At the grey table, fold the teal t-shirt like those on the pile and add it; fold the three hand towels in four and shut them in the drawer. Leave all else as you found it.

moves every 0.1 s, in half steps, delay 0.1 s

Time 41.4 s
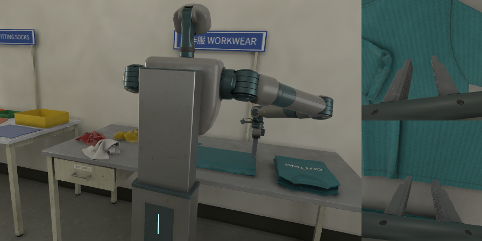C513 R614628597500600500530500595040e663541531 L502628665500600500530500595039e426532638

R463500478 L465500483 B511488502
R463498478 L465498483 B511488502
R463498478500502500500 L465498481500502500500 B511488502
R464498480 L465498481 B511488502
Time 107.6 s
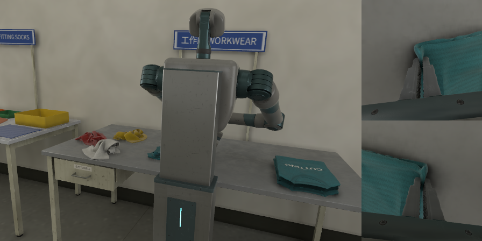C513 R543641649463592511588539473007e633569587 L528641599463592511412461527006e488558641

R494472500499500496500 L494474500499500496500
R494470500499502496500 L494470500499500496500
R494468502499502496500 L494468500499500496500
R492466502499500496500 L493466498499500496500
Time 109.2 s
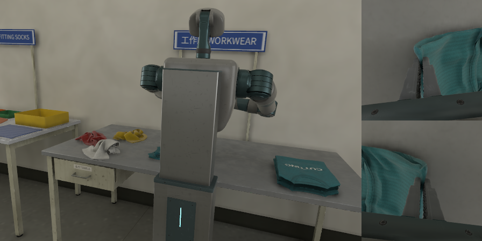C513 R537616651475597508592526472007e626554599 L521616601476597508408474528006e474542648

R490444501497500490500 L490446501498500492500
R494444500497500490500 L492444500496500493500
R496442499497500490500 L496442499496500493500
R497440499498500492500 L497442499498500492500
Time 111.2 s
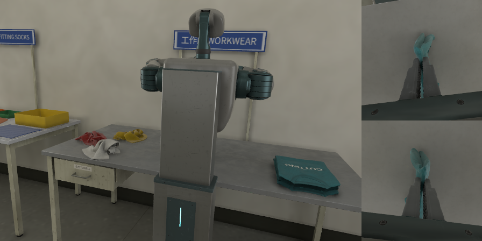C513 R538561650496600501595504468007e614509611 L522561601497600501405497532006e458502650

R524422488499514496500e510420486 L503424495499516498500
R529422487499516496500e512432486 L505424496499516498500
R533426486499516498500e516444485 L503426497499516498500
R535434485499516498500e523442478 L504434499499516498500
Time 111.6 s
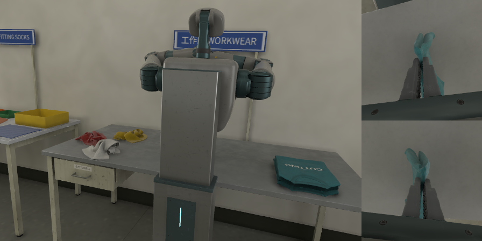C513 R542548649498600501592502460007e617497608 L522548600498600501409498540006e457493648

R535442485499516498500e522440476 L504442499497516499500
R535454483499518496500e522448476 L502456499497518499500
R536464482499522498500 L502466499499522498500
R536474481499526498500 L501476502499526498500e487484493
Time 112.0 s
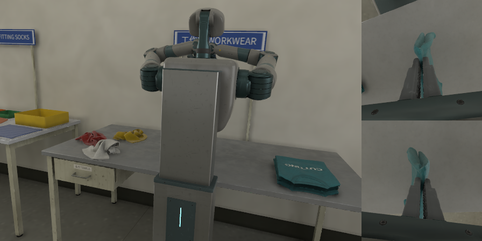C513 R548540646499600501587501450007e621487604 L523540601499600500413500550006e456490647

R537478478499530498500 L499480503500530500500e483478493
R538482474499532498500 L497482505500532500500e481484493
R539484469500534500500 L495484506500534500500e484494497
R539486465500534500500 L494484508502534499500e482492495
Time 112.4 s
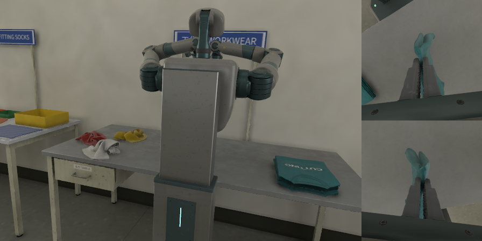C513 R555537643500600501576500436007e627485600 L522537602500600500424500565006e453486646

R539486465500534500500 L495486510502534499500e479488494
R538486461498534501500 L495486512500534500500e480494496
R538486461498534501500 L493488513500534500500
R536488460498534501500 L493490513500532500500
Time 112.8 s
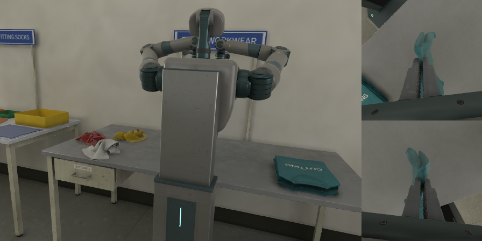C513 R560535638500600501564501423006e632483597 L521535604500600500436500577006e451484645

R534490460500532500500 L493492513500532500500e485504498
R531492459500532500500 L495492512500532500500e481492493
R529494460500530500500 L497492511502532499500e484492495
R526494461499530498500 L499494511502530499500
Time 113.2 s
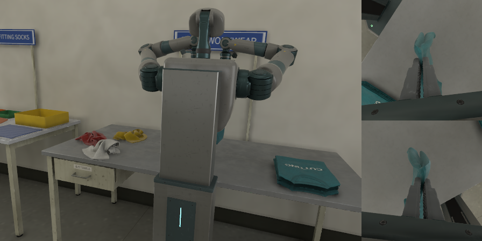C513 R567534630500600501546501411006e641481590 L520534607500600500454500589006e447484644

R524494463499530498500 L499496511502530499500
R520496464498530501500 L500498508501530502500e494504502
R518498465498528501500 L500498508501530502500e494490495
R516498464500528500500 L504496505500528500500e492490496
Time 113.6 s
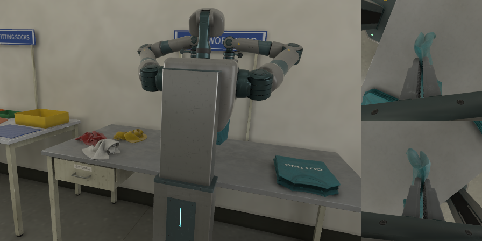C513 R571533625500600500530500405006e645479586 L521534609500600500470500596006e446484644

R514498464500528500500 L504496505500528500500
R512498463500528500500 L504498505500526500500
R508498464500526500500 L504498505502526499500
R508498464500526500500 L504500507502524499500
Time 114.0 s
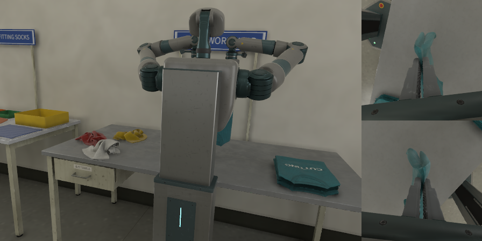C513 R573533619500600501514501401006e649477582 L521533610500600500486500599006e446484644

R506498465500524500500 L502498506500524500500e497500499
R505498463498524501500 L501498504500524500500e492492496
R503498463498522501500 L501498504500522500500e492488494
R502496474 L503498501500516500500
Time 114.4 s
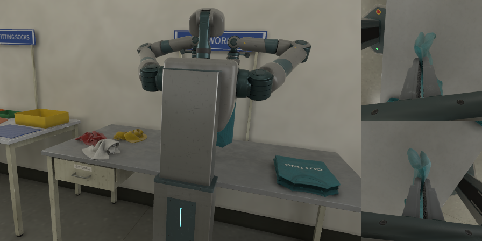C513 R574533614500600500502500400006e650476580 L522533612500600500498500600006e446484644

R502498485500508500500
hold
hold
hold
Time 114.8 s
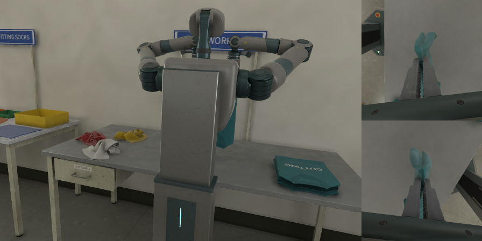C513 R574533612500600500497500400006e652475578 L522533612500600500503500600006e446483644

hold
hold
hold
R497496497 L498498494
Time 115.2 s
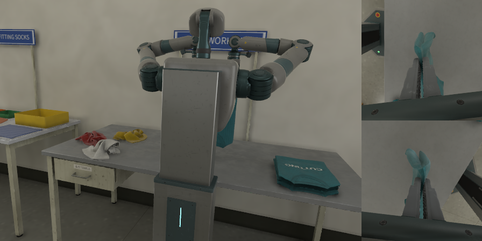C513 R574533612500600500497500400006e652475578 L522533612500600500503500600006e446483644

hold
hold
hold
hold
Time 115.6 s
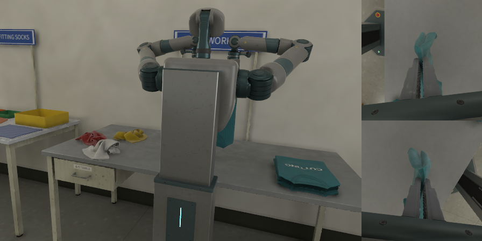C513 R574533611500600500497500400006e651475578 L522533612500600500503500600006e446483644

hold
R500498487500508500500 L500496500500508500500
R501498477500514500500 L501496502500514500500
R503498468500518500500e507484481 L503498503500518500500
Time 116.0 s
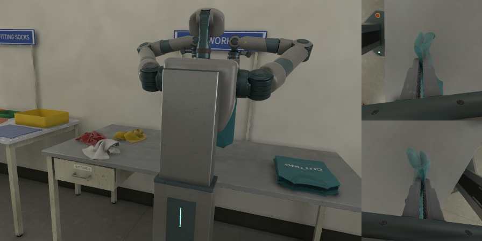C513 R574533610500600500494500400006e652475577 L522533612500600500506500600006e446483644

R502498466500518500500e505472475 L503498503502518499500
R500498466500518500500e500454466 L503498503502518499500
R499498469500518500500e493436458 L503498503502518499500
R497498471500516500500e487422450 L503498501500516500500
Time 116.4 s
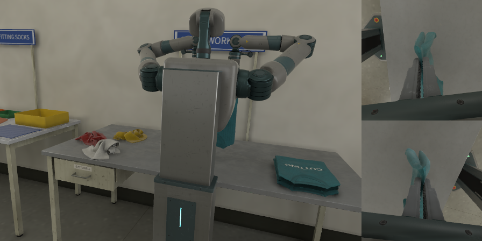C513 R574533605500600500484500401006e652467572 L523533613500600500517500599006e447484645

R498496473500516500500e482418447 L503498501500516500500
R499496475500514500500e478424450 L503498501500514500500e500500500
R497496478500514500500e476434455 L501498502500514500500e497492497
R498498480500512500500e477444461 L501498502500512500500e494486494
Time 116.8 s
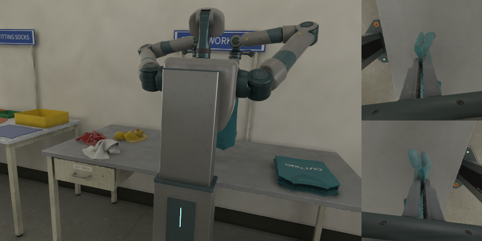C513 R574533601500600500476500403006e650456565 L523533614500600500524500597006e447485645

R498498482500510500500e479454467 L500498500500510500500
Re485470478 L500498500e494490495
hold
R499498496500502500500
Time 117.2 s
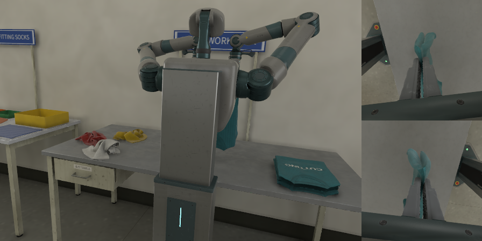C513 R574533599500600500471500404006e646447558 L523533614500600500529500596006e446482644

hold
hold
hold
hold
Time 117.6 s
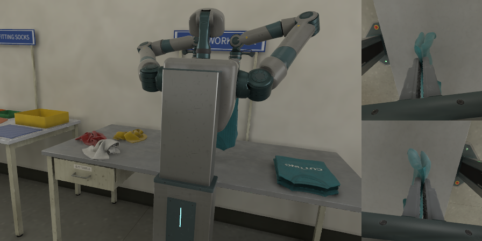C513 R574533599500600500471500404006e646447558 L524533614500600500529500596006e446482643

hold
hold
hold
hold
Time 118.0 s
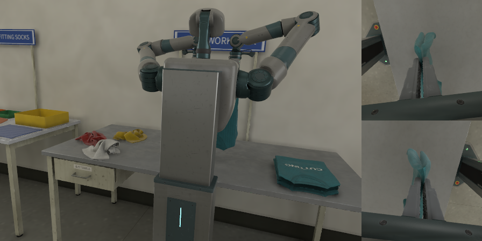C513 R574533599500600500471500404006e646447558 L524533614500600500529500596006e446482643

hold
hold
hold
hold
hold
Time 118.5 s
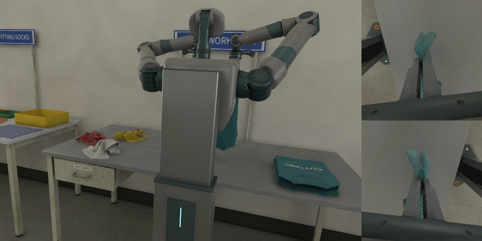C513 R574533599500600500471500404006e646447558 L524533614500600500529500596006e446482643

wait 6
B500497500
B499491500
B497483500
L506498494 B495474500
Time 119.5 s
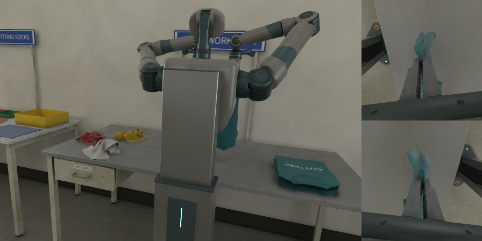C513 R575533598501600500471500404006e649447556 L525533614500600500529500596006e449482642

B495466500
B494459499
B493453499
B492448500
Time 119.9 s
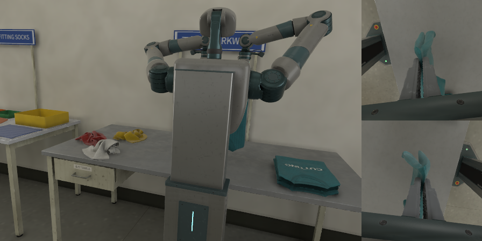C513 R590533591500600500471500404006e665447548 L540533606500600500529500596006e466482634

B491443500
B490438499
B490435499
B489432499
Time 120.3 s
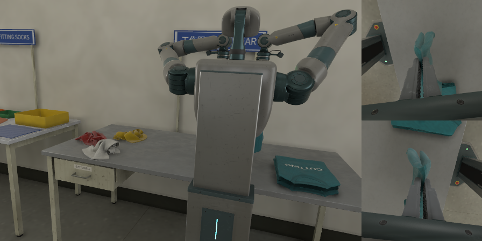C513 R613533580500600500471500404006e689447537 L563533595500600500529500596006e490482623

B489430499
B489430499
B489431499
B489432499
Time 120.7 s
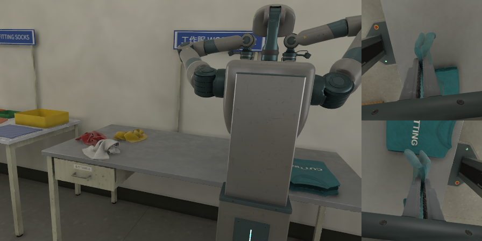C513 R642533566500600500470500404006e717447522 L592533581500600500530500596006e518482609

B490433499
B491436500
B491441500
B491446499
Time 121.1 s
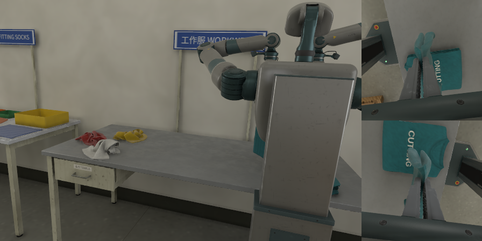C513 R668533553500600500470500405006e742447510 L618533568500600500530500596006e543482597

B492451499
B494457500
B495464500
B495471499
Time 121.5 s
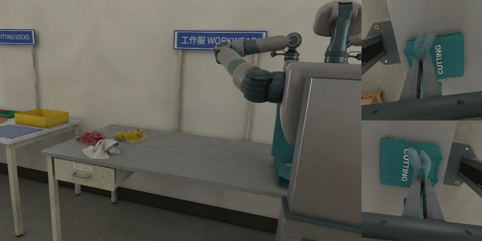C513 R687533543500600500470500405006e759447501 L637533559500600500530500595006e561482589

B496479499
B498487500
hold
R494498500
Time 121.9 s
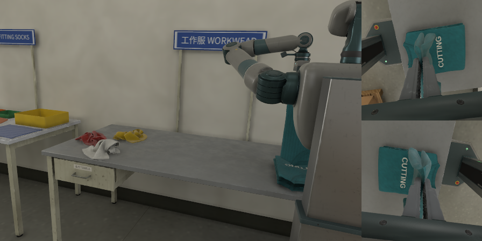C513 R695533540500600500470500405006e765447498 L644533555500600500530500595006e566482586

hold
hold
hold
hold
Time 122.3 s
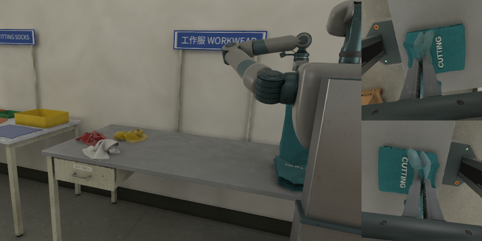C513 R693533540500600500470500405006e765447498 L643533556500600500530500595006e566482586

hold
hold
hold
hold
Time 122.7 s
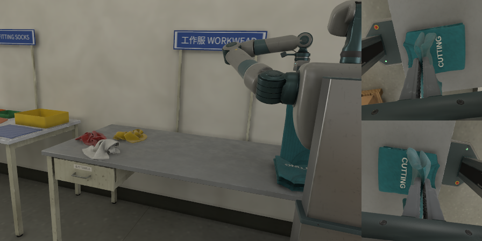C513 R694533540500600500470500405006e765447498 L644533556500600500530500595006e567482586

hold
hold
hold
hold
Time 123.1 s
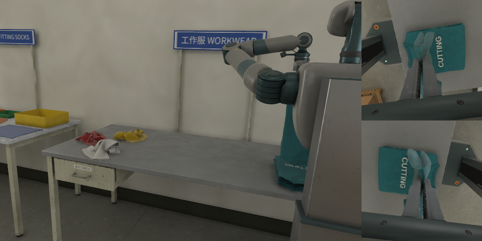C513 R694533540500600500470500405006e765447498 L644533556500600500530500595006e566482586

hold
hold
hold
hold
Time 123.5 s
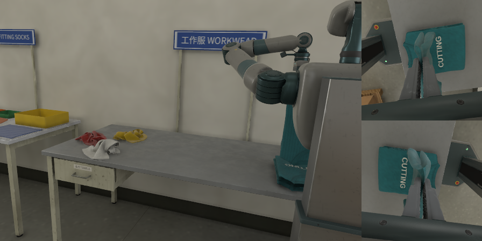C513 R694533540500600500470500405006e765447498 L644533556500600500530500595006e566482586

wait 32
R498498492e497496499 L498498492
R495496485498500501500e493488492 L495496485498500501500
R493496477e489482487 L492494475
R493494471496500501500e488478481 L490494470496500501500
R491494465496500501500e484472476 L490494463496500501500
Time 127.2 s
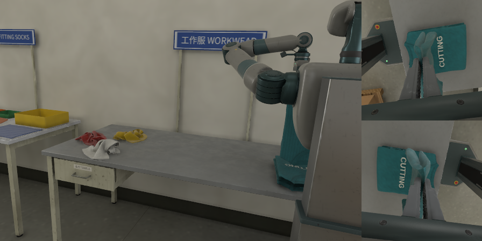C513 R693533538500600499470499405006e764444496 L643533554500600499530501596006e566481586

R490494461496500501500e481468473 L489494459494500502500
R488494457494500502500e486474477 L488494456494500502500
R487494454494500502500 L487496454494500502500
R487496452494500502500 L487496452494500502500
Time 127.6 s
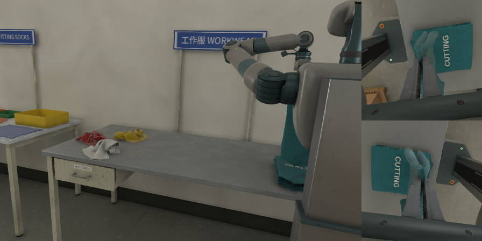C513 R691532532499600496471496405006e761439491 L641532547499600496529504596006e567479585

R486498450494500502500 L486496450494500502500
R485498452494500502500 L484496449492500502500
R484498450492500502500e493488485 L484498449492500502500
R484500450492500502500e485480480 L484502450492500502500
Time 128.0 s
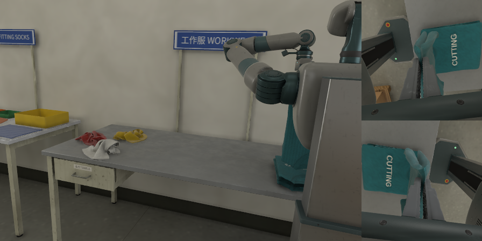C513 R689532524498600493471493405006e761438489 L639532539498600493529507595006e568477584

R487504452490500503500e486482481 L485504452490500503500
R485508454490500503500 L485506454490502503500
R488510457490502503500 L486510456490502503500
R490512461492502502500 L490512461492500502500
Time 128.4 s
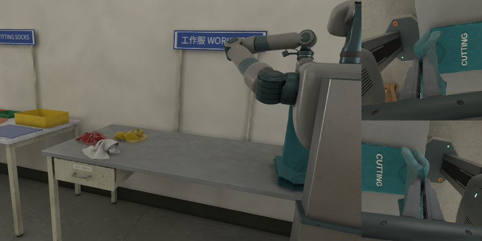C513 R687533516496599488471488405006e758435486 L636533531496599488529512595006e569477584

R491510465492500502500 L491512465492500502500
R490510470494500502500 L491510471
R492508475494500502500 L492508475494502502500
R493504485
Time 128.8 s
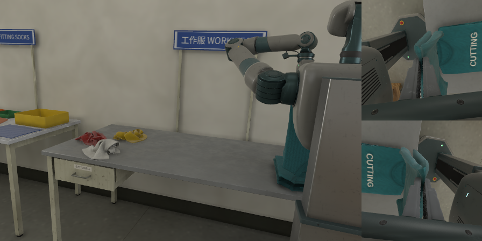C513 R685535510495599485471484406006e758435486 L635535526495599485529516594006e570478585

L497500490498500501500
hold
hold
L499498498
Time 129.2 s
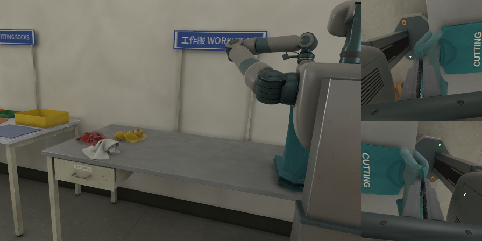C513 R685536509495598484471483406006e758435487 L635536525495599484529517594006e571478585

hold
hold
hold
L500500500
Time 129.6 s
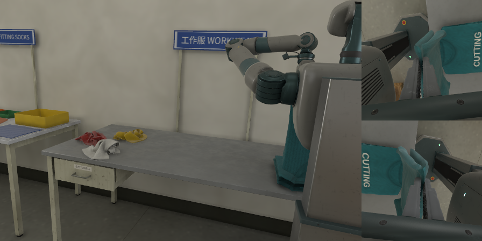C513 R685536509495598484471483406006e758435487 L635536525495599484529517594006e570478585

hold
hold
hold
hold
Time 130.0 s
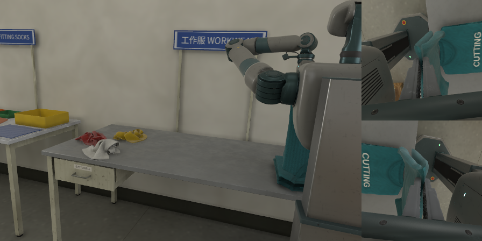C513 R685536509495598484471483406006e758435487 L635536525495599484528517594006e570478585

hold
hold
hold
hold
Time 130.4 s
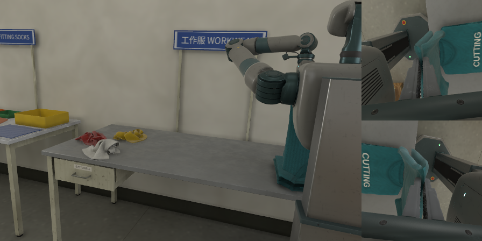C513 R685536509495598484471483406006e758435487 L635536525495599484528517594006e570478585

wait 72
R499504498 L497504499
R498510501 L496510501
R497516505498500501500e492500515 L497514505498500501500
R498518507e486496515 L498518507
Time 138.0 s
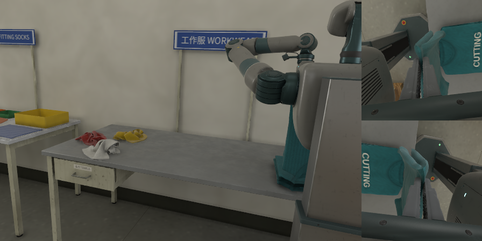C513 R685537510495598484471483406006e758435487 L635537525495599484528517594006e570479585

R499520509e481494514 L497520509
R499522509e481494514 L497522509498502501500
R499524511498500501500e485500519 L497524511
R500524513e490506526 L500524513498500501500
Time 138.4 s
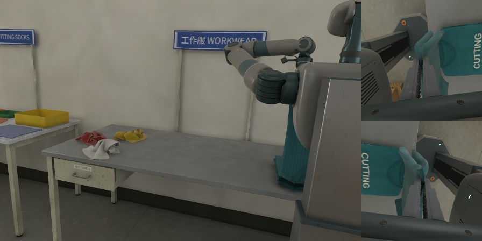C513 R685541512494598483472482406006e755434490 L634541527494598482529519594006e569483587

R502524518498502501500e497514530 L503524516498500501500
R504524520498502501500 L504526520
R507526523 L505526523498500501500
R508526525498500501500 L509526527498500501500
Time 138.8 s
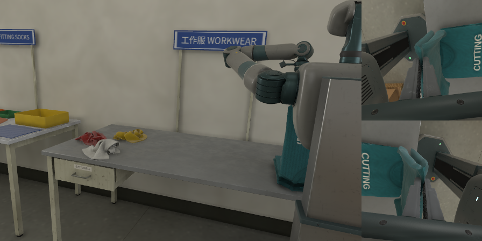C513 R685545515494598481471480406006e754436495 L635545530494598481529520594006e568488588

R509526529498500501500 L509526529
R510526530496500501500 L510526530498500501500
R510528532 L510528532496500501500
R511530534 L511530534
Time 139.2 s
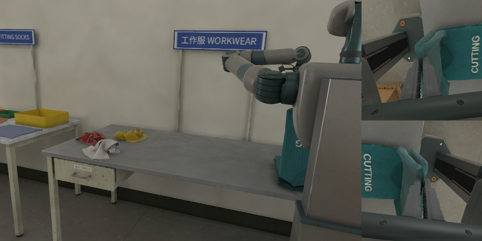C513 R687550520493598479472478407006e755440501 L636550536494598479528522594006e567494590

R511532534497500499500 L511532534
R511532534496500499500 L511532534498500501500
R511534534 L510534532496500501500
R511536534496500501500 L511534534
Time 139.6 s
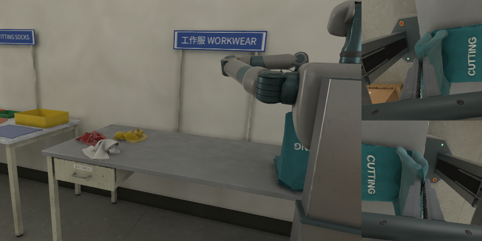C513 R688556527493597477472476407006e755445507 L638556542493597478528524593006e566501591

R514536536 L511536534496502501500e493530504
R512536536496500501500 L512538536e495530504
R514538536496502501500 L512538536496500501500
R512538538496502501500e513552540 L512538538496500501500
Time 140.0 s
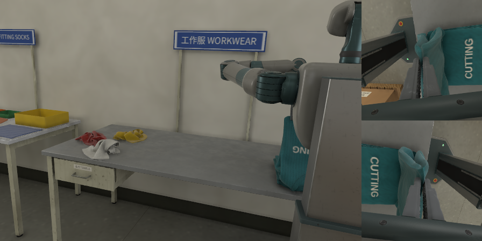C513 R691562533492597475472474408006e756451513 L640562549492597475528526592006e566506591

R512540538496500501500e515552539 L511538541496500501500
R512540538496500501500e510552539 L513540540496500501500
R513540540496500501500 L512540538
R513540540 L512542538496500501500
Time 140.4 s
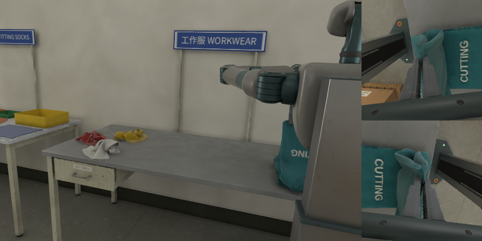C513 R693569540491596472472471408006e757459519 L643569556491596472528529592006e566512592

R512540538496500501500 L512540538
R512542538 L513542540496500501500
R513542540496500501500 L513542540496500501500
R513542540496500501500 L511542541496500501500
